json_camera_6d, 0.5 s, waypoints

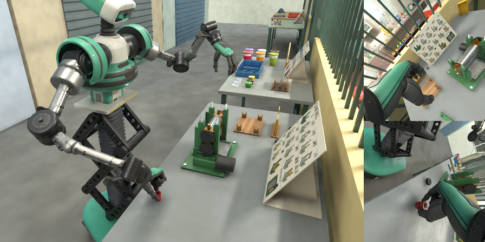R -91 267 998, 38 84 40, 1 -44 90, 9, tips 15 29 124, 15 62 126, 6 44 71, -10 40 63, -21 39 57. L 199 -242 1322, 0 90 43, -76 -28 59, 62, tips 15 -8 124, 21 -85 126, 4 -86 125, -13 -86 121, -27 -88 109. Base. Camera 706, -1 -90 -44
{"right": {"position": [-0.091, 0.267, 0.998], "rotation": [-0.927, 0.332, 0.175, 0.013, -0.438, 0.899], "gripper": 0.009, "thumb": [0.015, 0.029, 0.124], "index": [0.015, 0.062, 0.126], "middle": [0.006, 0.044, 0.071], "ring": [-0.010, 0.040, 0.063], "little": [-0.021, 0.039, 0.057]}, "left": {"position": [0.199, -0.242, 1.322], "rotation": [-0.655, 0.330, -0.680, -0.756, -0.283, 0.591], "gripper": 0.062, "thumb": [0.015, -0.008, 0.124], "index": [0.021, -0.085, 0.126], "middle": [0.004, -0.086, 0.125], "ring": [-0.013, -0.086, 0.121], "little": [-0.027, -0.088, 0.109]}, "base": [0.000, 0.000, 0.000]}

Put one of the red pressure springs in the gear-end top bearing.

{"right": {"position": [-0.089, 0.254, 0.993], "rotation": [-0.928, 0.325, 0.184, 0.021, -0.446, 0.895], "gripper": 0.000, "thumb": [0.016, 0.040, 0.122], "index": [0.017, 0.050, 0.123], "middle": [0.006, 0.044, 0.067], "ring": [-0.009, 0.040, 0.058], "little": [-0.021, 0.040, 0.054]}, "left": {"position": [0.199, -0.243, 1.322], "rotation": [-0.646, 0.335, -0.686, -0.763, -0.279, 0.583], "gripper": 0.063, "thumb": [0.015, -0.008, 0.124], "index": [0.021, -0.085, 0.126], "middle": [0.004, -0.086, 0.125], "ring": [-0.013, -0.085, 0.122], "little": [-0.028, -0.087, 0.109]}, "base": [0.000, 0.000, -0.001]}
